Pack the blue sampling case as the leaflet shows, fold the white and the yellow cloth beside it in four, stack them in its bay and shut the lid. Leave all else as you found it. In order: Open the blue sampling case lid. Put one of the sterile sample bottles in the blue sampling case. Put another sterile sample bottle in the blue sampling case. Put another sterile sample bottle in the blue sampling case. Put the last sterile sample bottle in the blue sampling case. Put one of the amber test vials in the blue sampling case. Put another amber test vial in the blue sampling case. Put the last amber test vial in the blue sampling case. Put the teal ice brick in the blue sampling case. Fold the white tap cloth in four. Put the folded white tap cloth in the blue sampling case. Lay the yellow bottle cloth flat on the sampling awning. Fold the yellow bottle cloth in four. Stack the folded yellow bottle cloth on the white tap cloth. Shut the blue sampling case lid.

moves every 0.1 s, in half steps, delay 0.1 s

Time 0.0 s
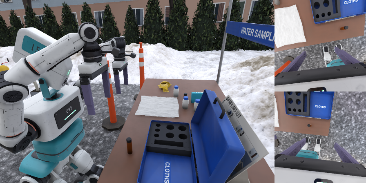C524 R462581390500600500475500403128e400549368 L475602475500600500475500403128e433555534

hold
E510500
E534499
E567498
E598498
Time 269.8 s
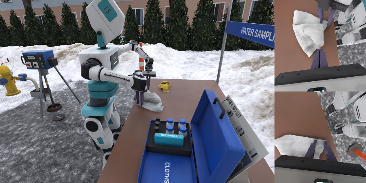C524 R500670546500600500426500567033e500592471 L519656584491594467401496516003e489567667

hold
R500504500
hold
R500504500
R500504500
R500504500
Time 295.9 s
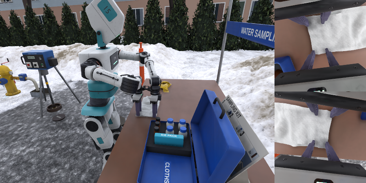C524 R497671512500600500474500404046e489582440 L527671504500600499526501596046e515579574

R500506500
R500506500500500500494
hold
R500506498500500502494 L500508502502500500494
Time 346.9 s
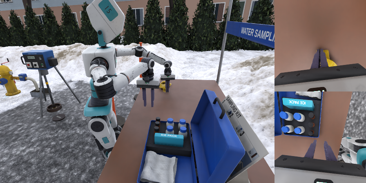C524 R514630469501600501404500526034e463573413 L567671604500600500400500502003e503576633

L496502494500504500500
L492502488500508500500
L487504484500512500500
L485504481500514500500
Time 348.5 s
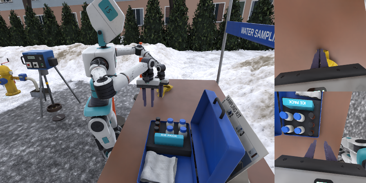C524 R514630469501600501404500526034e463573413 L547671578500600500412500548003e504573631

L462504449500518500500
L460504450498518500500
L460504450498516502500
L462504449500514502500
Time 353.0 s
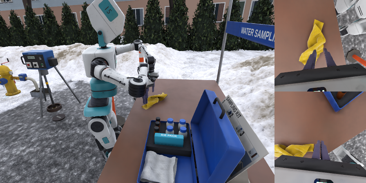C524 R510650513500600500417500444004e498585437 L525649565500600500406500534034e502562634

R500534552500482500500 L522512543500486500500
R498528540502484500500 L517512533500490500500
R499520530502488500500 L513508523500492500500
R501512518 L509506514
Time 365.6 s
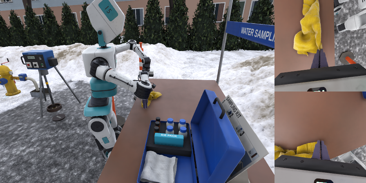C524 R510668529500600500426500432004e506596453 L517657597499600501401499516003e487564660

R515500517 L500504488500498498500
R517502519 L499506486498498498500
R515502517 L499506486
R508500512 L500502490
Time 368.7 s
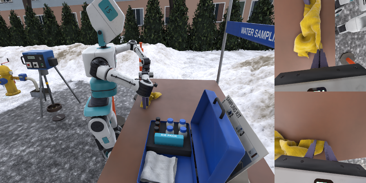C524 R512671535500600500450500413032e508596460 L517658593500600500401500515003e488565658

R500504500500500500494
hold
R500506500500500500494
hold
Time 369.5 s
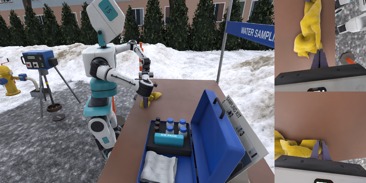C524 R512671535500600500450500413006e508596460 L517658593500600500401500515003e488565658

R498504500500500502497
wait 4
R500506498500500500504
hold
R498504498
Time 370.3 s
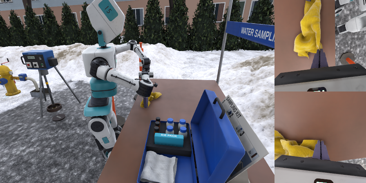C524 R512671535500600500450500413002e508596460 L517658593500600500401500515003e488565658

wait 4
R500506500
hold
hold
hold
R498498496500504500500 L502494500
R498492494500508500500 L502486498e498486500
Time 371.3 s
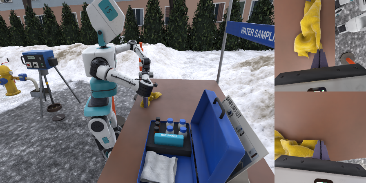C524 R512671535500600500450500413002e508596460 L517658593500600500401500515003e488565658

R500484494500512500500 L502480498500502500500
R500476492500514500500 L502476496
R500468492500518500500 L502468496500502500500
R498464490498522500500 L502464494500504500500
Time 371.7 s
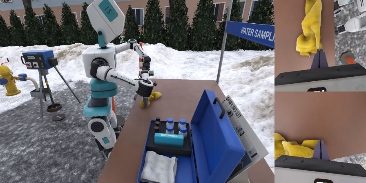C524 R511667533500600500442500419002e508596458 L518653593500600500401500516003e488562658

R497460486498524502500 L502460492
R497458486500524502500 L504458492502502500500
R497456484500524500500 L504456492502504502500
R495456484500524500500 L502456490
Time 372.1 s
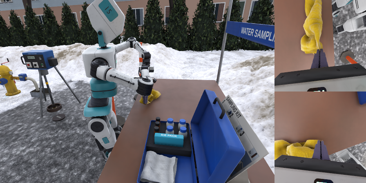C524 R511658530500600500428500430002e508592456 L518644591500600500402500519003e488558657

R495456486500526500500 L502458488e500474492
R495456484498526500500 L501458486
R495456484500524500500 L501458484
R495458482500524500500 L501458482
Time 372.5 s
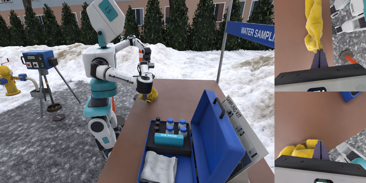C524 R510648527500600500416500446002e508588453 L518634588500600500402500520003e488553655

R495458482500526502500 L501458482
R493458482500526502500 L499460482
R495456482498524500500 L501460482
R493456482498524500500 L501458484
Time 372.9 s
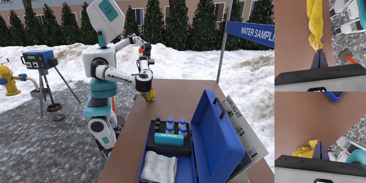C524 R509638523500600500407500463002e507583449 L519625584500600500402500520003e489549652

R493456482500526500500e493462482 L499458486e498474490
R493456480500526500500e491448480 L498458488
R491454480500524502500e491456482 L496458488
R491452480500524502500 L496456490
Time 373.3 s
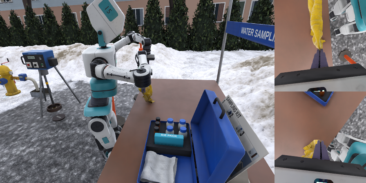C524 R507628519500600500402500482002e505575445 L518616581500600500402500520003e488544650

R493450480500526500500e487466482 L496456492
R491446480498524500500e485448483 L496456492
R489440482500520500500e486452489 L494456492
R487434482500518500500e483456485 L492456494
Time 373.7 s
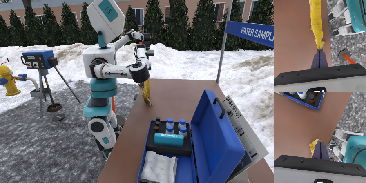C524 R505616514500600500400500500002e502566442 L517606579500600500402500520003e487540648

R485434481500516502500e477446487 L492458492
R485434483498514502500e477446487 L492458494
R483436485498512500500e480452493 L492458496
R484442489500510500500e478456493 L492462498
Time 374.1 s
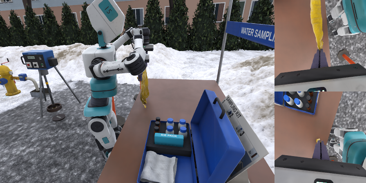C524 R502601511500600500401500512002e498555438 L515596578500600500402500520003e486536646

R486450491500510500500e480462495 L492468498
R490458490500508500500e486474497 L494474498
R492466492500506500500e488480498 L496480498
R494476494500504502500e488482498 L496486500
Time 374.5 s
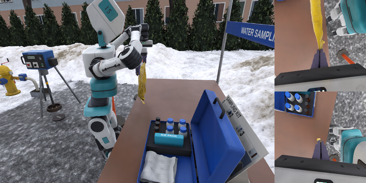C524 R499590508500600500402500519002e493547437 L514589577500600500402500520003e484533645

L498492500
R500496500
R500500500
hold
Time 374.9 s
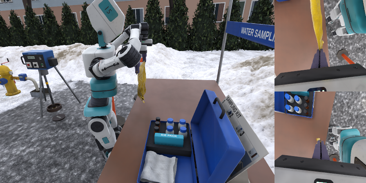C524 R498588508499600500402499520002e492545437 L513588577500600500402499520003e484532645

hold
hold
L500500500
hold
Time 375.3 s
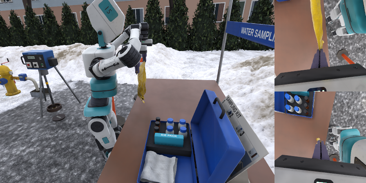C524 R498588508499600500402499520002e492545437 L513588577500600500402499520003e484532645

hold
hold
hold
hold
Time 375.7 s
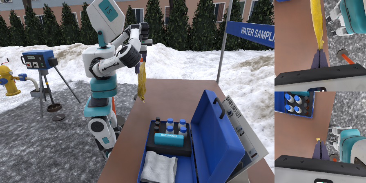C524 R498588508499600500402499520002e492545437 L513588577500600500402499520003e484532645

hold
R494502500 L494500502500500498500
R486502501 L486502507
R478504503500502498500 L478504509
R474508503 L474506511
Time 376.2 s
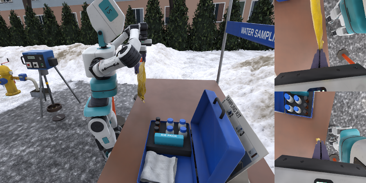C524 R497588508500600500402500520002e492545437 L512588578501600500402500520003e483532646

R474516503 L472512511
R474526503 L472520511
R482536501 L478534509
R490544500 L486544507e497512516
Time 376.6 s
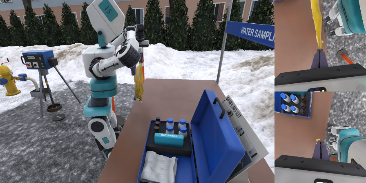C524 R491592509501600500402501521002e491545436 L506591580501600500402501520003e481533650

R498550498 L494550504500500500500e500514512
R504550498 L500550502e506518508
R518544493 L514546497e514518499
R532536489 L528540495e518516491
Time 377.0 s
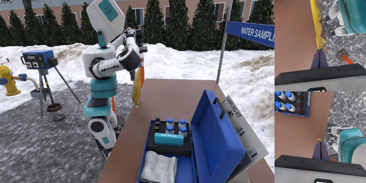C524 R490601509500600500402500521002e492549435 L504600581501600500402501520003e482537653

R539532486 L540534492e521516487
R543530486 L544530490e521514483
R541530486 L544530490e521512481
R541530486 L544532490
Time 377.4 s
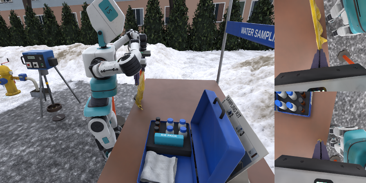C524 R498610507500600501402500520002e492555432 L511609579500600500402500520003e486540650

R539532486 L542532490
R540534488 L542532490
R540534488 L542532492
R541532486 L542534492
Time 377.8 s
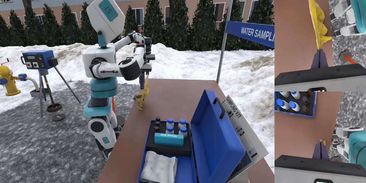C524 R507617504500600500402500520002e492560431 L520616576500600500402500520003e491544646

R539532486e500512498 L542534490
R539532486e500510498 L542532490
R541532486e502512500 L542532490
R541532486 L544532490
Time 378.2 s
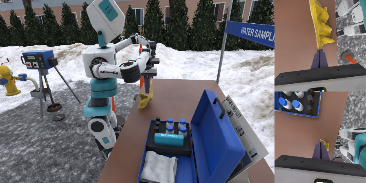C524 R515624502500600500402500520002e492563431 L529623574500600500402500520003e495548641

R541532486 L544532490
R541532486 L544532490
R541532486 L544530492
R541532486 L542532492e515516471
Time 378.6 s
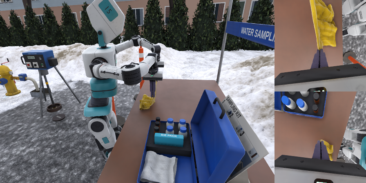C524 R524631500500600501402500520002e493566431 L538631572500600500402500520003e500553636

R541530486 L544530490e515516469
R543528484498500498500 L544530490e515520469
R543528484 L544528490e513520469
R543528486 L544526490
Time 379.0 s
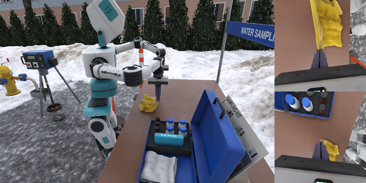C524 R533637497500600500402500520002e495569432 L547637569500600500402500520003e503557629

R539524486 L544522490
R535520487 L540520492
R534516489 L534516495
R528512491 L528512495
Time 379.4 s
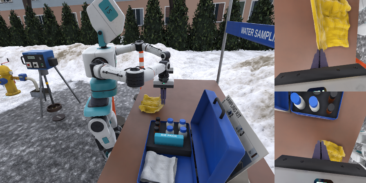C524 R541643495500600500402500520002e497571434 L556642567500600500402500520003e506562622

R522510491 L524508495
R516508491 L518506497
R510504496 L510504500500500500500
R504502498
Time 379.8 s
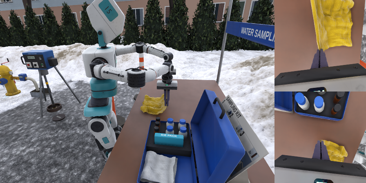C524 R546645494501600500402500520002e498572436 L560645566500600500402500520003e507565617

hold
hold
hold
R500486498498500498500 L500488504500498496500
R502472500498498496500 L498474504500498494500
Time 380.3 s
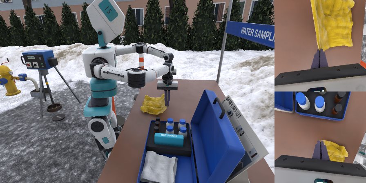C524 R547645494501600500402501520002e498572436 L561645566500600500402500520003e507566617

R504456502498498492500 L498456506500498492500
R506444502498498490500 L498446508500498490500e489458524
R508434504498496488500e496470498 L500436510498496488500
R508430506495496486500e498466502 L502432510497496486500
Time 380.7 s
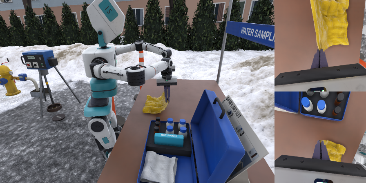C524 R548636494507600499402507519002e497569435 L561637567507600499402507519003e505559622

R510430508495496486500e498470502 L504430512499496486500
R512430510497496486500e498470504 L506430512499496486500
R516430509497498484500 L510430512497496484500
R520430509497498484500 L512432512497496484500
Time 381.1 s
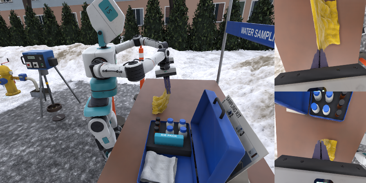C524 R550621496517598498403517515002e497562435 L561622568517598498403517516003e501550627

R524432509497496486500 L516432511499496484500
R530436507497496486500 L520432511499496486500
R536438509495498484500 L526434511499496486500e484470507
R542438508497498482500 L533436513497496484500e486470505
